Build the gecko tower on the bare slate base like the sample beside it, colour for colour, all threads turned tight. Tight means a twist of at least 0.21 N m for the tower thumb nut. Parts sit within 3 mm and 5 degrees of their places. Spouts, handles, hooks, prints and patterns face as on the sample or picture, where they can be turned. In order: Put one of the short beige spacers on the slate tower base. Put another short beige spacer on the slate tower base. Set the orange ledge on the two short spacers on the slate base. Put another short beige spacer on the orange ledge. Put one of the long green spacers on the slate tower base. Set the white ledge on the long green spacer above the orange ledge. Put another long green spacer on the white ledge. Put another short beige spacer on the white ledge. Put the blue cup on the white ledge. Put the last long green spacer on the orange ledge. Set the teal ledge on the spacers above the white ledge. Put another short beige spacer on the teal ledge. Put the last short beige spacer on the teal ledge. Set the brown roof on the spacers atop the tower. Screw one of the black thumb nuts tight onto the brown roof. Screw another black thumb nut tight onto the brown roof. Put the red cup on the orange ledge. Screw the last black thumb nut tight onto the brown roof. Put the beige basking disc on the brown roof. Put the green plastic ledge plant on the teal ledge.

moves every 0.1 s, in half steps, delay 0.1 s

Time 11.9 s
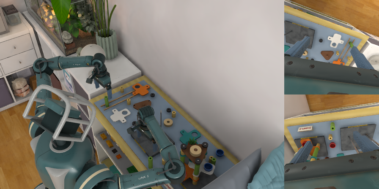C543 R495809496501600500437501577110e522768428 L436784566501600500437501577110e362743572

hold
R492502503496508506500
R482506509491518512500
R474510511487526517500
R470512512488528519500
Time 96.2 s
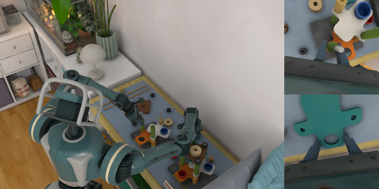C543 R566864555517598511445500584061e535792479 L488834554550587504507501400029e393768578

hold
hold
hold
R495476498500496500504 L485490499e484488503
R485448495500490500500 L466484501e468484507
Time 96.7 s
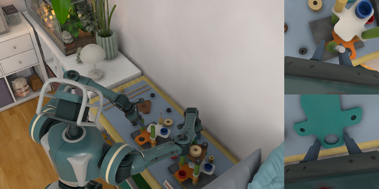C543 R566864555517598511445500584061e535792480 L488834554550587504507500400034e393769578

R469424490500482500500 L455488510499494498500e456486509
R455414486500472500500 L447498523501488497505
R447410482500468500500 L436508541501482496500
R445408481500468500500e518452460 L427516557500476494500
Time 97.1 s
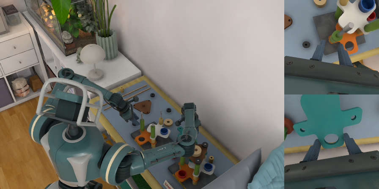C543 R560850553516598514435500576061e539785472 L479832556551586506511501401036e385766579

R443410482498468501500 L427524570500472494500
R443412482498468501500 L433524581502472495500e422518502
R439414483499468503500 L447524591502472495500e432514499
R436414486499468503500 L458522597502472493500e444516496
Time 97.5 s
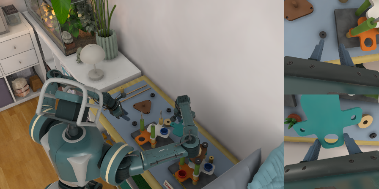C543 R548831549513598517419501558061e542776465 L464836570553583517530500404039e367770581

R432418492498468501500 L469518604504470492500e461518497
R428422500500466500500 L476516608504470494500
R423434510500468500500 L483514608504472494500
R421444521498470501500 L487512608504472494500
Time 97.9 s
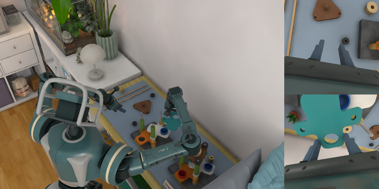C543 R534813547508598519407500537061e542769463 L457840592552580529550500413039e358774580

R416462538498470501500 L490512610504472494500e511512502
R414478551500468500500 L494512610504472494500e520506503
R413492560500468500500 L494512610505472496500
R417502561501470502500 L493512608507472495500
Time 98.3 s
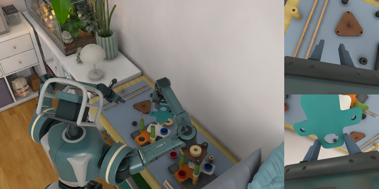C543 R516805554504598520401501515061e538765474 L455842616548577542566499425039e359776581

R433514551501474502500 L493510608507470495500
R455518535500482500500 L493512608507470495500
R478514516500490500500 L495512608507472495500
R493506505 L496516603507474495500
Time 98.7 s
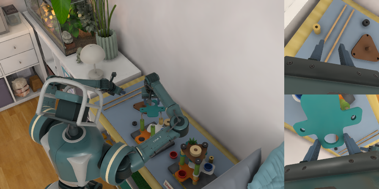C543 R502807565500598520400500496061e531765486 L453845639540574555581500441039e366781581

L497518582505478496500e556520497
L499520558504484499500
L500514530504492499500
hold
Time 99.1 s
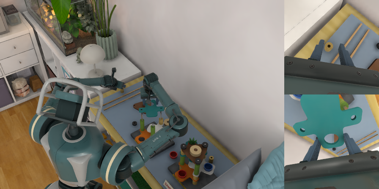C543 R501807566499598520400500494061e531766487 L452849658532571563589500455039e378786581

hold
hold
R500504500 L500512500
R500508500 L500526500
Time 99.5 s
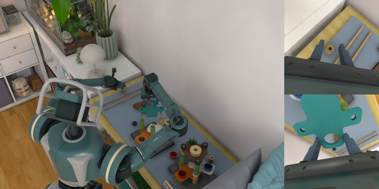C543 R501807566499598520400500494061e531766487 L452850659532570564590500456039e379786581

R500512500 L500534500
R500514500 L500534500
R500514500 L499530498
R500510500 L500524500
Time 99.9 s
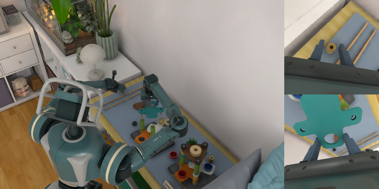C543 R501810566499598520400500494061e531767487 L452856659532570564590500456039e380790580

L500516500
R500502500
hold
hold
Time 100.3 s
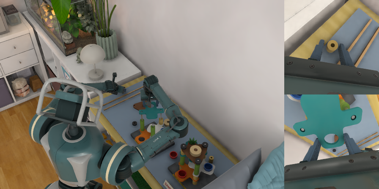C543 R501811566499598520400500494061e531767486 L452860659532570564590500456039e381792580

R500520500 L500500500500498500493
R500540500
R500556500 L500502500500500500493
R500560500e505524496 L500500500500500500493
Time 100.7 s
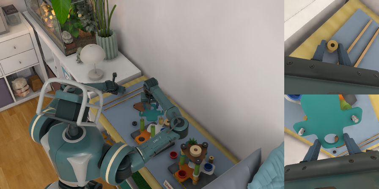C543 R501817566499598520400500494061e531769486 L452860659531570564590500457028e382792580

R500552500e503516497 L500500500500500500493
R500538500500500500510 L500500500500500500493
R500518500
R500506500
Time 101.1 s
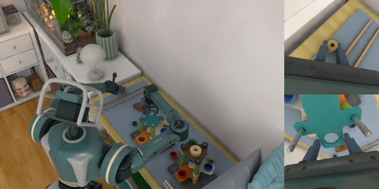C543 R501827566499598520400500494068e532774486 L452860659531570564590500457023e381793580

L500500500500500500493
L500500500500500500504
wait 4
R511486500500506500500 L505478490500500500505
R525474500498512501500 L510458475
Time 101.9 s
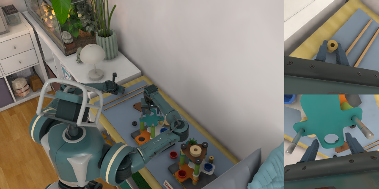C543 R501827566499598520400500495071e532774486 L452859659531570564590500457023e381793580

R545468497496520499500 L518444449
R564472496492530501495 L525446426e475456507
R575476497490536501500 L529446414
R578480494490536501500 L530448411
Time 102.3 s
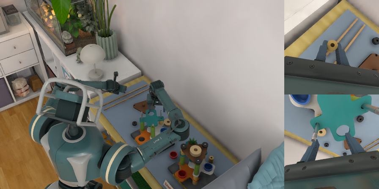C543 R512821565502599516401500513067e533771485 L456848646531570564590500456023e376785581

R577490484490536501495 L530452411
R578496475490536501500 L532452410
R575506465491536503495 L533454408
R568514459493536505500 L533454408e518468498
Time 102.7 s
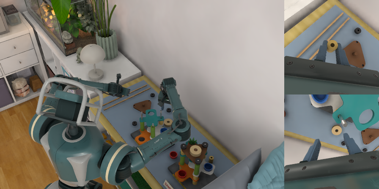C543 R529819561503600508408500539057e534769483 L463837627531570564590500457023e374779582

R564520452491536505495 L532452410e528466496
R561522449491536505500 L532452410e532472495
R556524449493534505495 L532452410e536476494
R555528445493536505500 L532454410e537470491
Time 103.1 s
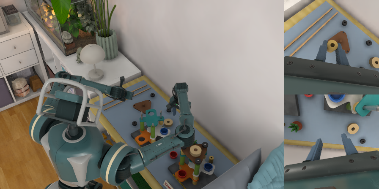C543 R542823551500600501421500562047e537771477 L469827607531570564590500457023e380773581

R552530444492536507495 L531454408
R550532442492536507500 L531452408
R548532443494536506497 L532452410500502500500
R548532443494536508500 L532452410
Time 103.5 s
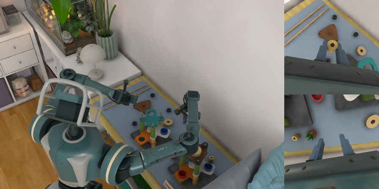C543 R553829539495600496441500580038e541775468 L476817588531570564590500456023e389767578

R548532445494534508500 L532454410
R548532445496536508500 L532454410
R548532443497536510500 L531458413e560470466
R548532443497536510500 L529462420e557470463
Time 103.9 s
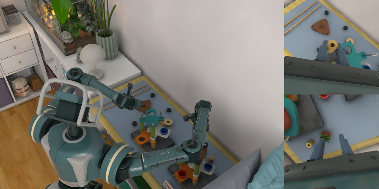C543 R563836527488599495464500593038e543778460 L483807569532570564590500456023e401761573

R548534443497536510500 L524476434
R548534443497536510500 L516492450
R548534445499536509500 L510498473
R545534448501534508500
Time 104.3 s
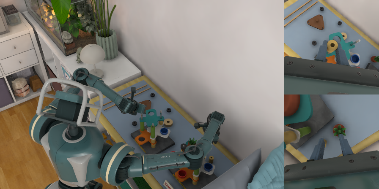C543 R574843515479598498490500600038e545782454 L488803556532570564590500455023e411757567

R538536457500530506500 L500500500
R529534467500524506500
R515522482
R504508494500504500500
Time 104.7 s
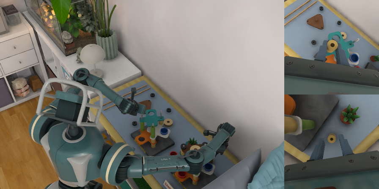C543 R581851506474597503511500599038e545785451 L488803555532570564590500456023e412757566

hold
hold
R501512502 L500506500
R501526502 L500510500
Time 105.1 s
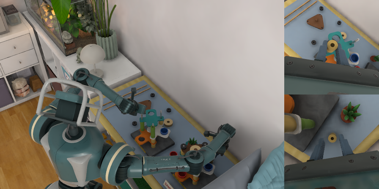C543 R581851506474597503511500599038e545786450 L488803555532570564590500456023e412757566

R498534501 L500514500
R500534500 L500514500
R500530500 L500512500
R500526500 L500510500
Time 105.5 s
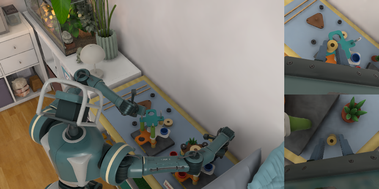C543 R581858506474597503511500599038e544789452 L488806555532570564590500456023e412759566

R500514500
hold
R500500500
hold
R500500500500498500495 L500504500
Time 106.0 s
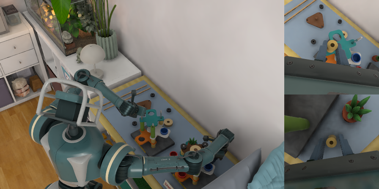C543 R581861506474597503511500599038e544790453 L488807555532570564590500456023e413759566

R500500500 L500518500
R500502500500500500495 L500536500
L500548500
R500500500500500500495 L500554500
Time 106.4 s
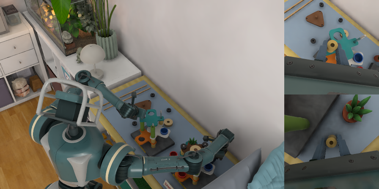C543 R581861506474597503511500599030e544790453 L488812555532570564590500456023e413761567

L500546500
R500500500500500500495 L500534500500500500511
L500516500
hold
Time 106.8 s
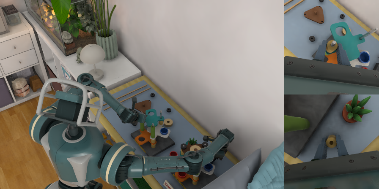C543 R581861506474597503511500599024e544790453 L488821556532570564590500456032e415766567

hold
R500500500500500500495
hold
L500500500
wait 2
R500474500 L500484500
R500446500 L500464500
R500418500e509460488 L499450503
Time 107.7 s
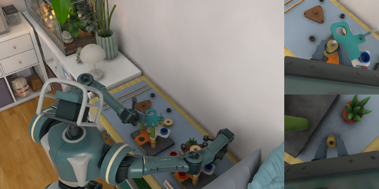C543 R581859506474597503511500599023e544789452 L488820556532570564590500456034e414766567

R498404501 L499450509498500501500
R488398508 L500464532495500504500
R473404520 L502484554491500505500
R455416535 L502514573487500507500
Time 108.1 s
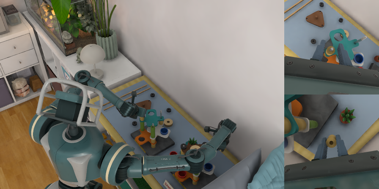C543 R580840507475597503511500599023e545781449 L488810558531571563590500455034e411762568

R437430545 L503538580484502508497
R427444553 L502552584484502508500
R422452557 L502558584484500508500
R419458560 L501562582482500509500
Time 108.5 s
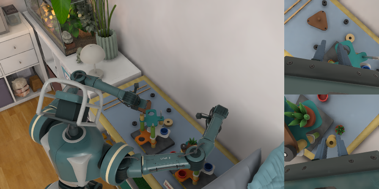C543 R568824515475597503511500599023e545776449 L488816575527579554589500455031e405767573

R419462560e495482527 L501562580482502509500
R419466558e494478538 L501562580484502508500
R419468560 L501562580484502508500
R417468561 L503564580487500507500
